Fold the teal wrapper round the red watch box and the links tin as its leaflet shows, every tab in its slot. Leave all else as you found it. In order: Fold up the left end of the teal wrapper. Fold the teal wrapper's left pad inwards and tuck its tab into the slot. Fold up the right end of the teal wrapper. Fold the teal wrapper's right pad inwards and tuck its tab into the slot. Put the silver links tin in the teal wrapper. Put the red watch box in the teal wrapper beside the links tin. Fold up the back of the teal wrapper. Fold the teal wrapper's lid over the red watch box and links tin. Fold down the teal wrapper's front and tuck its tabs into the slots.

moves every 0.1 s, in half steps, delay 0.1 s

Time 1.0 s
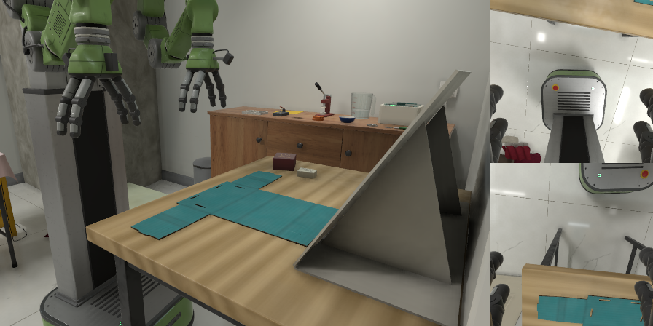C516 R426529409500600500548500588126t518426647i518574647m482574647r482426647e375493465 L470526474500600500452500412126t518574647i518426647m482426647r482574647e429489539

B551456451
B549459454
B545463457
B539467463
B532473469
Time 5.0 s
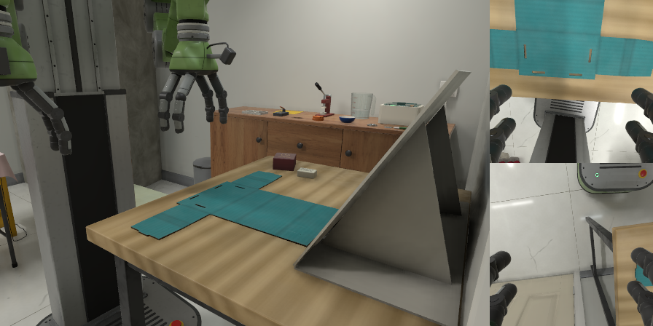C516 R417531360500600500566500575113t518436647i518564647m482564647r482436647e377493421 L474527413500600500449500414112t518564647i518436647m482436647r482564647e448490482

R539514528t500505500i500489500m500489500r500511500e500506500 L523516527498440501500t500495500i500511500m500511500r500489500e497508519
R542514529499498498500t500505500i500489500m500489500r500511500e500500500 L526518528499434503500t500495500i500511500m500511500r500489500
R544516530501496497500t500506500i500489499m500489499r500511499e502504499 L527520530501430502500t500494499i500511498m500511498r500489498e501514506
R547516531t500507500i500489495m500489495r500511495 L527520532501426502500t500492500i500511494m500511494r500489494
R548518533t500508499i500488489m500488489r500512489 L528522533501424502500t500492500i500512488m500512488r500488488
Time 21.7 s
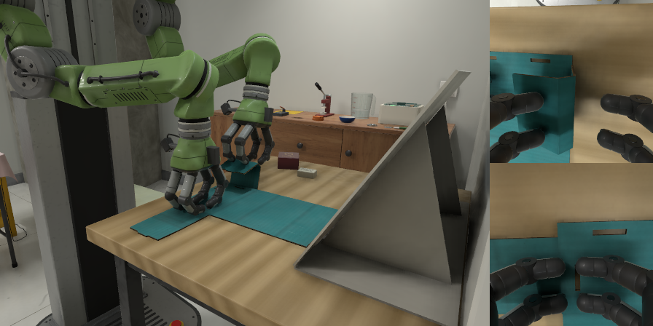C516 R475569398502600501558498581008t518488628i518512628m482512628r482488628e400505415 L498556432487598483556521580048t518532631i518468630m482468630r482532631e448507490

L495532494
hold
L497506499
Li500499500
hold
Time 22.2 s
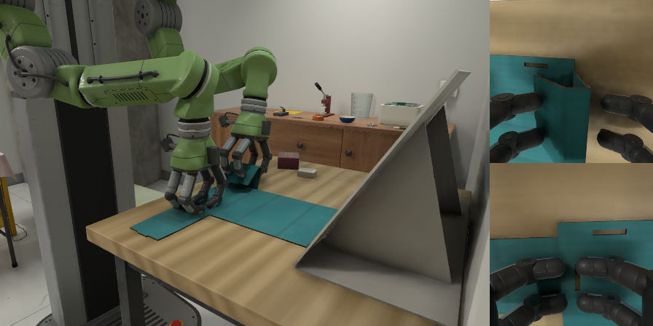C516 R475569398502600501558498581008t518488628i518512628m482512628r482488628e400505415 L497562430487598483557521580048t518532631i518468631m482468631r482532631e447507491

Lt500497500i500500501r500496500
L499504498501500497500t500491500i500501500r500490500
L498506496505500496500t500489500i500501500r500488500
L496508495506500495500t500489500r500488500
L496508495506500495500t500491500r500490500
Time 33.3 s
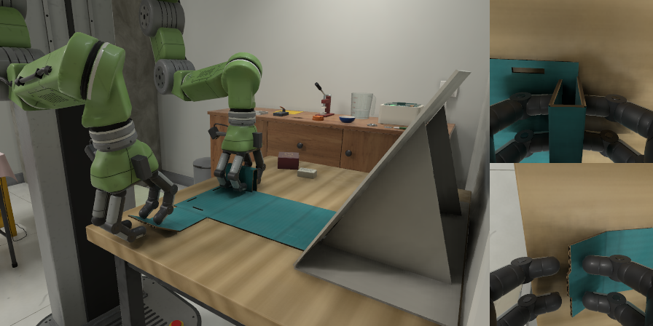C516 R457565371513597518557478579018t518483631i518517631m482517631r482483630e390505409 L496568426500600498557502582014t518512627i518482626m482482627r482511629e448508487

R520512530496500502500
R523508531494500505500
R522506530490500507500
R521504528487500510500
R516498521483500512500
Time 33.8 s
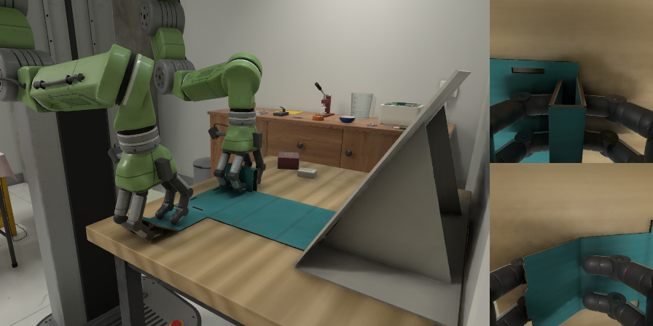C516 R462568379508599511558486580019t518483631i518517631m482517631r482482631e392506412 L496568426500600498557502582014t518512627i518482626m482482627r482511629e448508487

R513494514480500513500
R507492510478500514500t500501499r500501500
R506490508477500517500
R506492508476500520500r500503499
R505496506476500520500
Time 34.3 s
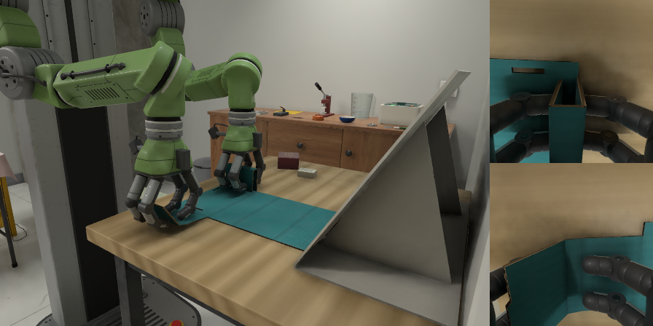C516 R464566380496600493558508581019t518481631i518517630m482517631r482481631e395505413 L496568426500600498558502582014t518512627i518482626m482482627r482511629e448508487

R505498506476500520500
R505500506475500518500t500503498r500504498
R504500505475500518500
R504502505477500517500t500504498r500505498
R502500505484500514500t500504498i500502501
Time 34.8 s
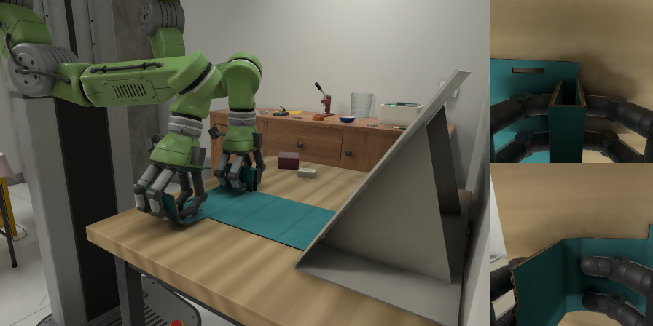C516 R464566381480594472555534576019t518481631i518516630m482517630r482481631e401503415 L496568426500600498557502582014t518512627i518482627m482482627r482511629e448508487

R502498505491500509500m500501501r500505498
R506488508499500503500
R510472513505500496500t500503498i500503502m500502502r500504498
R512464517513500490500i500501501m500501501
R514466522518500487500r500504498
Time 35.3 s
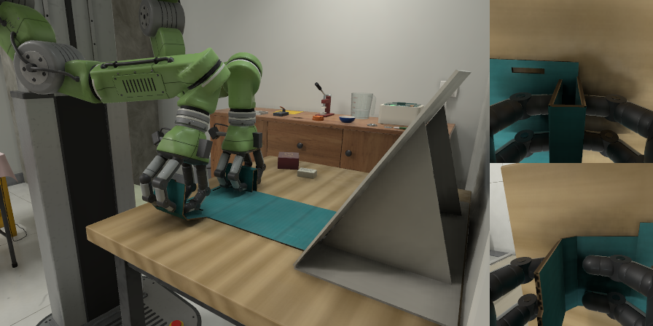C516 R466560383480593471555536576019t518483630i518518631m482518631r482483631e403502416 L496568426500600498557502582014t518512627i518482626m482482627r482511629e448508487

R519470527522500486500i500499499m500500499
R524476533522500486500
R528484538519500489500
R529492540515500493500r500503499
R528498538511500495500t500502500r500502499
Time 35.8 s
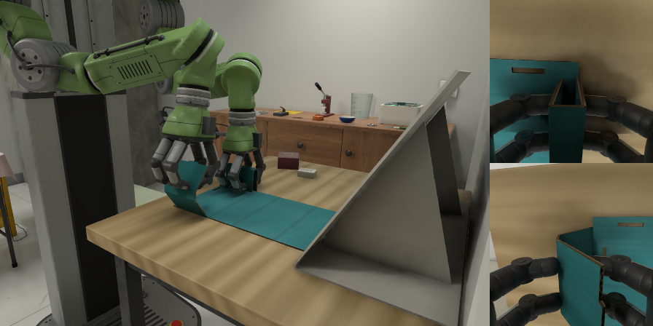C516 R472554392490599486558517580017t518484629i518517630m482517630r482484629e403501416 L496568426500600498558502582014t518512627i518482627m482482627r482511629e449508487

R525502537507500497500t500501501r500502500
R523502531507500497500r500501501
R519498527506500495500t500500502m500499500
R511498515t500499502r500500502
R502502505504500498500t500499502r500499501
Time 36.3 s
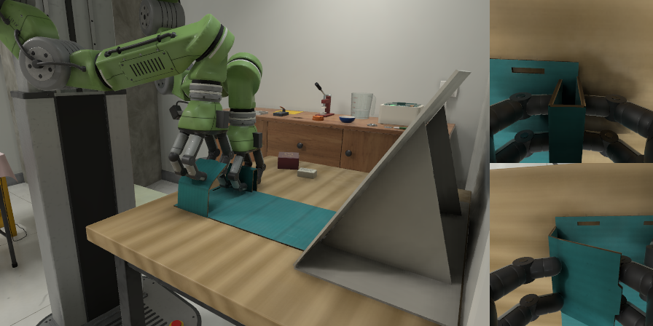C516 R477553399494599490558512581017t518485630i518518631m482518631r482485630e406501416 L496568426500600498558502582014t518512627i518482627m482482627r482511629e449508487

R500502500
Rt500499501r500499501
hold
R496494495504500498500t500492501i500505500m500506500r500493501
R489478485508500494500t500485501i500511500m500513500r500486501
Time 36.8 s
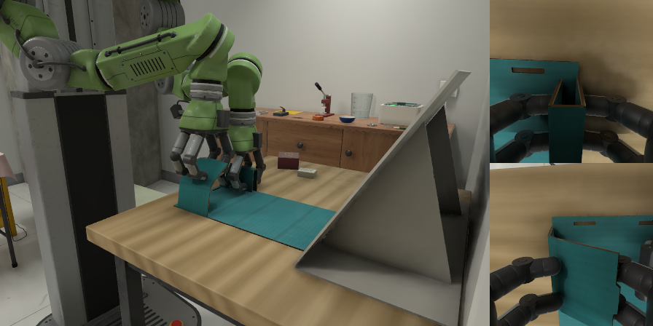C516 R477553399494599492558510581018t518484630i518518631m482517631r482484630e406501416 L496568426500600498558502582014t518512627i518482627m482482627r482511629e448508487

R483462477511500491500t500481500i500514500m500515500r500480500
R481454473511500491500t500490500m500510500r500488499
R476458467512500492500t500497500r500496499
R472464458514500492500t500502500
R464474450516500491500
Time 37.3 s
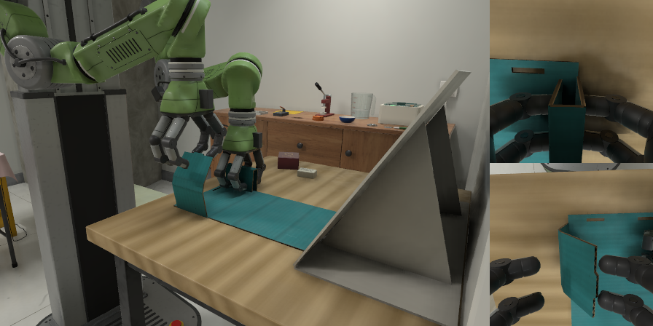C516 R472543393502600502559497581049t518467631i518532631m482532631r482467630e401500414 L496568426500600498558502582014t518512627i518482627m482482627r482511629e448508487

R458484440516500491500
R454496437515500489500
R454508437515500489500
R462520449510500493500
R476530467
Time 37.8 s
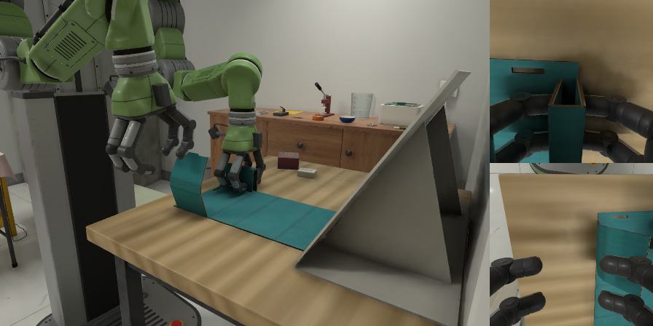C516 R461541378512598516557480579048t518468631i518532631m482532631r482468630e394501410 L496568426500600498558502582014t518512627i518482627m482482627r482511629e448508487

R495532489500500500500
R512530512500500500500
R526524534502500499500
R535520548
R536518550
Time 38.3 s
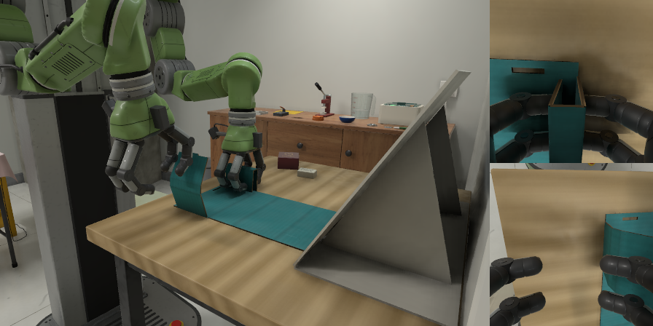C516 R464549381513598518557478579048t518468631i518532631m482532631r482468630e393503411 L496568426500600498558502582014t518512627i518482627m482482627r482511629e448508487

R531518545
R528520538
R525526531
R518534525498500501500
R511540515
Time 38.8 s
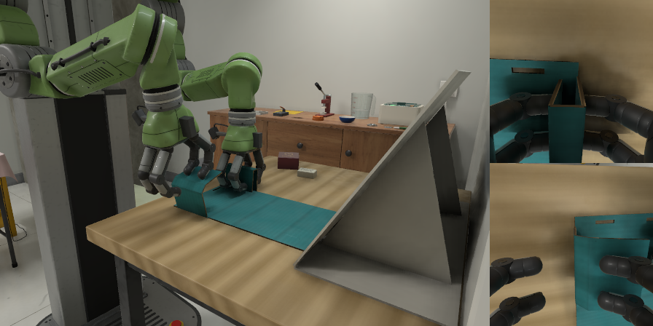C516 R470554390512598518557478579047t518468631i518532630m482531630r482468630e394504412 L496568426500600498558502582014t518512627i518482627m482482627r482511629e448508487

R506542508
R505538506
R502528505i500500501
hold
R500504500
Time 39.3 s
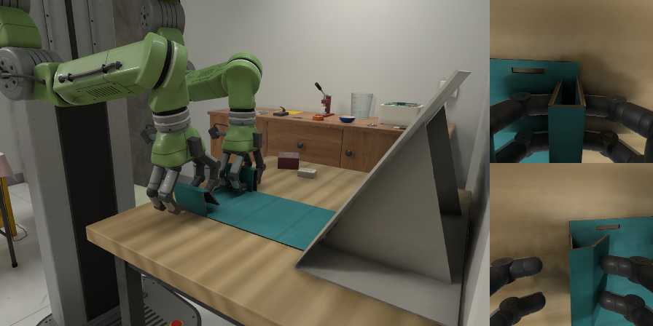C516 R472563392512598517557479579049t518468631i518533631m482533631r482468630e395505413 L496568426500600498557502582014t518512627i518482627m482482627r482511629e448508487

hold
Ri500499500
R500502500t500505499r500506500
R503506501498500501500t500510499r500512500
R503508503496500502500t500510500r500512500
R504508505494500505500t500511500r500512500
R504510505492500506500t500508500r500505500
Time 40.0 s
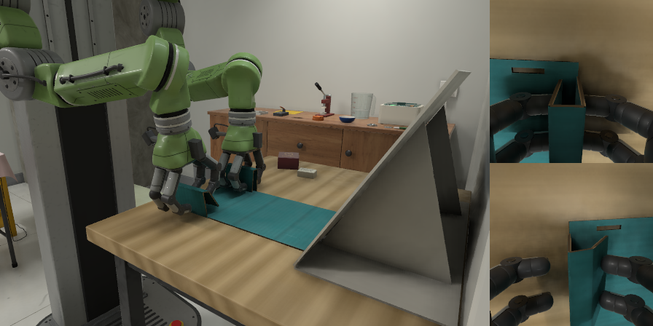C516 R472563393512598516557480580040t518477630i518533631m482533631r482477631e395506413 L496568426500600498557502582014t518512627i518482627m482482627r482511629e449508487

R505510506488500508500t500506500r500505500
R505508506487500510500t500496500i500498500m500498500r500501500
R505508506485500511500t500494499i500493498m500493498r500505498
R505508506483500512500
R505506506482500513500t500500499i500493498m500493499r500505498
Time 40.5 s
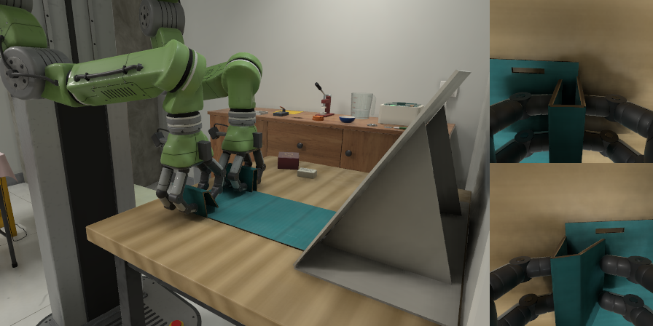C516 R473566394504600506558493581034t518480630i518531631m482531630r482484630e398505414 L496568426500600498557502582014t518512627i518482627m482482627r482511629e448508487

R505506506487500510500t500502499i500495499m500495499r500506498
R504506505494500505500i500495499m500495499r500509496
Rt500502499i500495499m500495499
R501506502t500503499i500495499m500494499r500512495
Ri500494499
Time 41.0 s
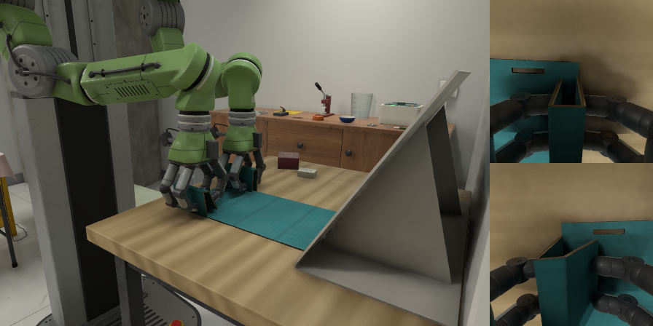C516 R474566395498600496559504581030t518480629i518526628m482526628r482482631e401504415 L496568426500600498557502582014t518512627i518482627m482482627r482511629e449508487

Rt500504499i500493499m500493499r500514494
Rt500504498i500493498m500492498r500514493
Rt500504498i500493498r500515493
Rt500504498i500493498m500492498r500516493
Rt500505498i500492498m500492498r500516492
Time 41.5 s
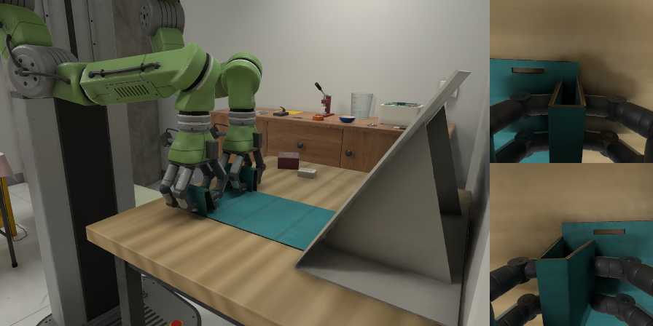C516 R474566395498600496559504581026t518481629i518524628m482524628r482482630e401504415 L496568426500600498557502582014t518512627i518482627m482482627r482511629e449508487

Rm500492498r500516492
Rt500504498i500493498m500492498r500516492
R502504504t500503498i500494497m500493497
Rt500503499i500495498r500515493
Rt500505499i500492497m500492497r500517492
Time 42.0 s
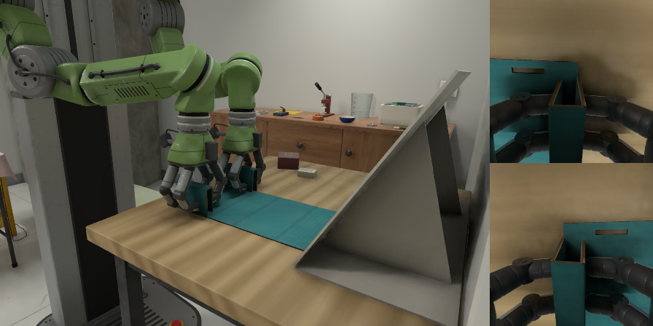C516 R474567394498600496559505581016t518485627i518518627m482518627r482487628e401504415 L496568426500600498557502582014t518512627i518482627m482482627r482511629e448508487

R502502505501498502500t500507499i500490497m500490497r500519492
Rt500507498m500489496r500520491
R502506505t500507497i500489495m500488494r500521489
R502510505t500507496i500488494m500487493r500521488
R502514505t500508496i500487494m500486493r500522488
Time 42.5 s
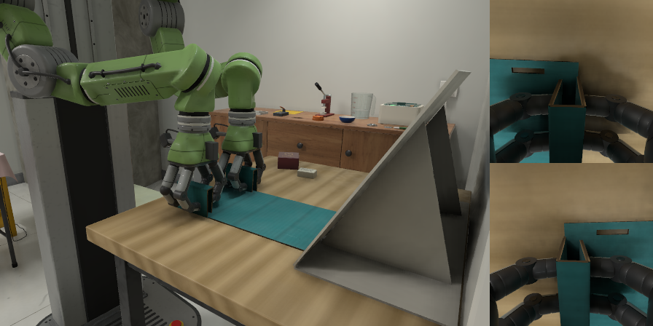C516 R474566394497600495559505581013t518488628i518517627m482517628r482488629e401504415 L496568426500600498557502582014t518512627i518482627m482482627r482511629e449508487

R502520504i500486493m500486492r500523487
R502526504t500509495i500485492m500484492
R501528502i500484492r500524486
R499530503t500510494i500484492m500483491r500524485
hold
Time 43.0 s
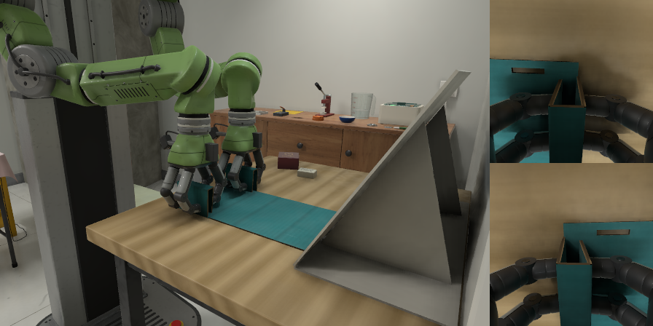C516 R474567394498600495559505581013t518487627i518517626m482517627r482488629e401504415 L496568426500600498557502582014t518512627i518482627m482482627r482511629e449507487

R499526503t500511494i500483491m500482491r500526484
hold
Rt500512494i500482491m500481491r500527483
R499520503t500507497i500489496m500489496r500516492 L495516504t500494497i500511495m500511495r500485492
R499514503t500501500i500498500m500498500r500502500 L495510504t500499500i500502500m500502500r500498500
R499510503t500499500i500501500m500501500r500500501 L495506504t500501500i500499500m500499500r500500501
R499504503t500498500i500502500r500499500 L495502504t500502500r500501500
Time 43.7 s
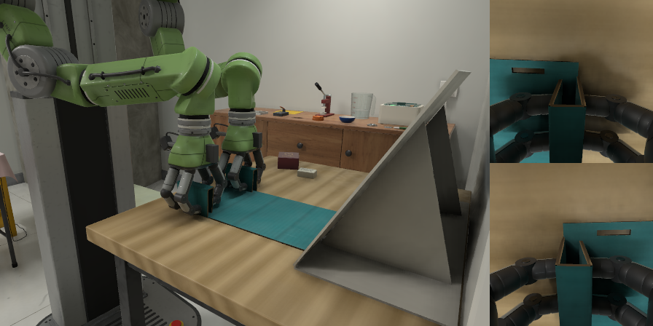C516 R474568394498600495559505581013t518487627i518516626m482517626r482488629e401504415 L496568426500600498557501582014t518512627i518482627m482482627r482511629e449508487

R499500503t500498500i500502500m500502500r500499500 L495498504t500503500i500498500m500498500r500502500
Rt500497500i500502500m500503500r500498499 Lt500503500i500498500m500498500r500503500
R496496502t500490502i500509502m500510502r500488500 Lt500510502i500491501m500491501r500513500
Rt500487503i500513505m500513505r500483501 Lt500514503i500487505m500488505r500517500
Rt500489503i500511504r500487501 Lt500512503i500489505m500491503r500513501
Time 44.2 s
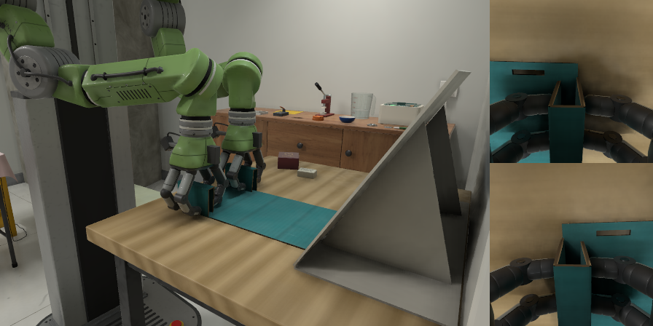C516 R474568394497600496558505581023t518482627i518521627m482521627r482483629e401504415 L496568427499600499557502582024t518517627i518478627m482478627r482517630e448508488

Ri500505502m500505502 L500500500i500494503
Rm500500499 L500498500i500500499m500500499
R498498501m500499500 Li500502499m500501500
R499480503t500499500 L498480501
R499450503 L498450501
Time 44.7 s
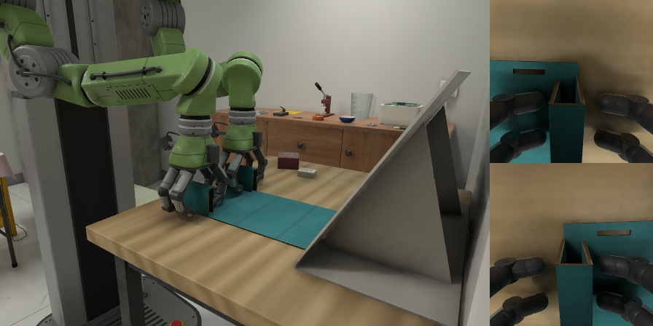C516 R474568394497600496558505581044t518471630i518530631m482530630r482470630e401504415 L496568426499600499557502582045t518530630i518469631m482470630r482529631e448507488

R498426501 L498426501
R498420501 L498420501
R498436501 L498434501
R500466500 L498466501
hold
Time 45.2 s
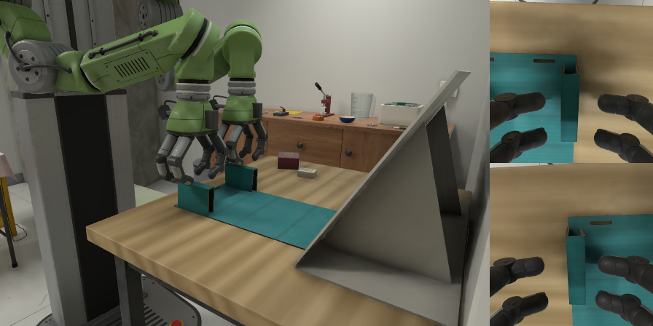C516 R474551395498600496558505581044t518470630i518530631m482530631r482470630e401502415 L496551427500600498557502582044t518530630i518470631m482470631r482529631e449505487

hold
hold
hold
hold
R495498502 L500500504
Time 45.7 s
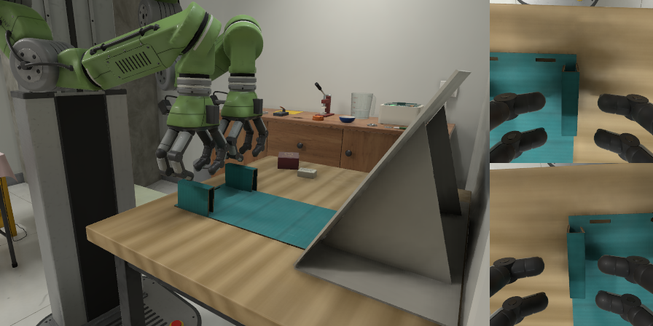C516 R474550394497600496558505581044t518470630i518530631m482530631r482470630e402501415 L496550426499600499557502582044t518530630i518470631m482470631r482529631e449505486

L500500504
hold
hold
R478500479489500481500 L524500515500498500500t500502500i500499500m500499500r500502500
R457500458478498462500 L553502531500496500500i500498500m500498500r500503500
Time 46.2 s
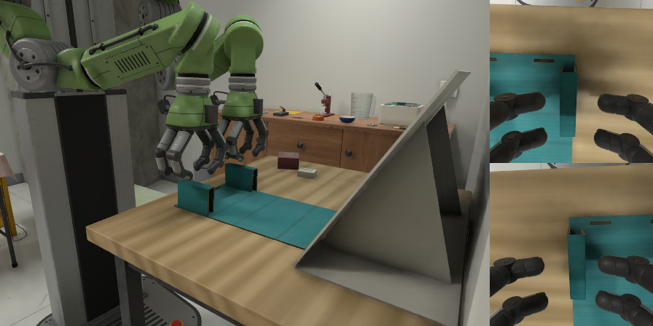C516 R474550394498600495558505581044t518470630i518530631m482530631r482470630e402501415 L496550427499600499557502582044t518530630i518470631m482470631r482529631e449505486

R440498444472496447500 L574502543500494500500t500502500
R435496437469496441500 L586502549502492499500
R441498443471496445500 L597502555503490497500m500499500
R455498454476498456500 L602502557503490497500
R475498474484498474500 L600504556501492497500
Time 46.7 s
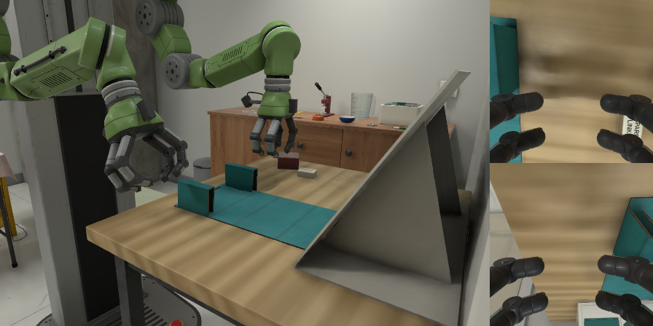C516 R461550379542587474556498583044t518470630i518530631m482530631r482470630e368507425 L518551439499600499552501586048t518532630i518468631m482468630r482532631e456504484

R491500491492500488500 L593504550501492497500
R500500500 L576502543501494497500
L556500532502496499500
L530498517
L507498506501498497500
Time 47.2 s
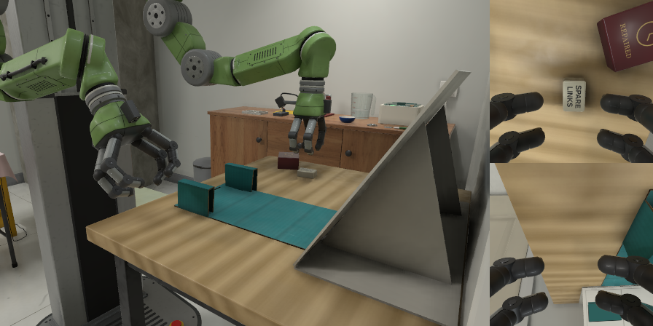C516 R459549377549582470556497583044t518470630i518530631m482530631r482470630e360506430 L538552451499600500547501588048t518532630i518468631m482468630r482532631e469501483

hold
hold
hold
hold
R500500500 L500500500
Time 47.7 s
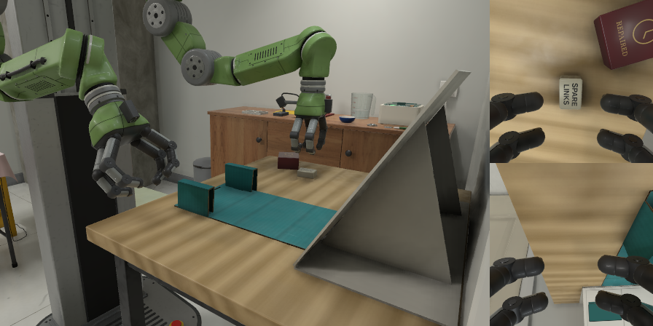C516 R459549377549582470556497583044t518470630i518530631m482530631r482470630e359506430 L538552451500600500546500589048t518532630i518468631m482468630r482532631e469501482

L500498500
hold
hold
hold
L518500540500508500500
L536502580500518500500
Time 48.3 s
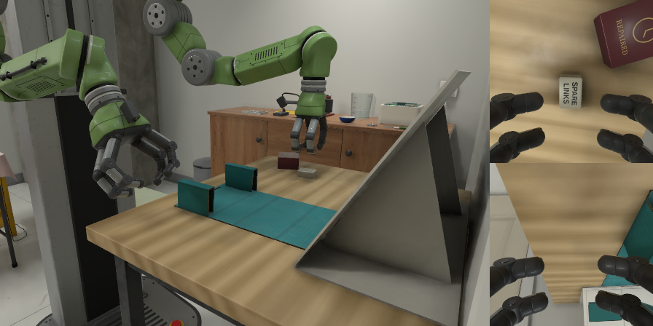C516 R459549377549582470556497583044t518470630i518530631m482530631r482470630e360506430 L539552451500600500546500589048t518532630i518468631m482468630r482532631e469501482

L548504606500522500500
L547504608500522500500
L542506598500520500500
L534510577501516497500
L520522544501510497500
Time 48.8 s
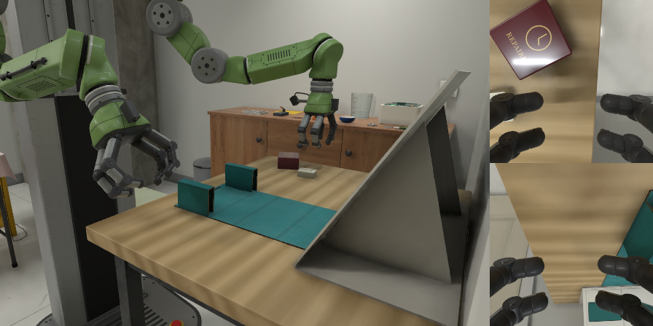C516 R459549377549582470556497583044t518470630i518530631m482530631r482470630e360506430 L550554475499600499561501579048t518532630i518468631m482468630r482532631e475499489

L506536517
L499552503502500499500
L497558499
L497546499
L497528499
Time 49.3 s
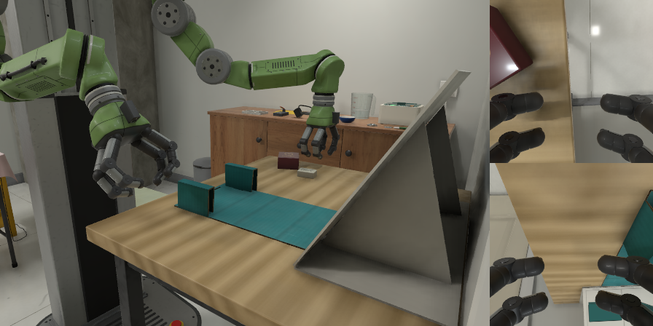C516 R459549377549582470556497583044t518470630i518530631m482530631r482470630e360506430 L553565481499600500565501576048t518532630i518468631m482468630r482532631e476500490

L497510499
hold
hold
L498498501
hold
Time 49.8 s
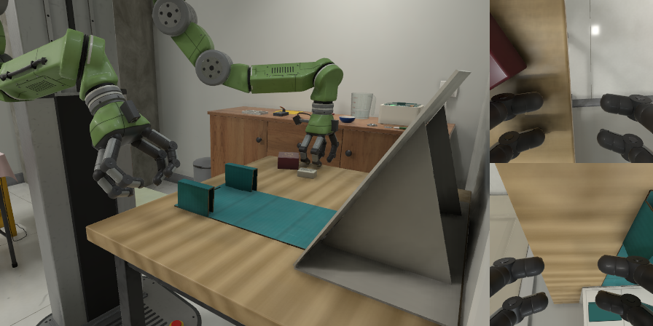C516 R459549377549582470556497583044t518470630i518530631m482530631r482470630e360506430 L552568481500600500565500576048t518532630i518468631m482468630r482532631e476501490

hold
L496498502
hold
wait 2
Lt500495500i500506500m500505500r500494500
Lt500490500i500511500m500511500r500489500
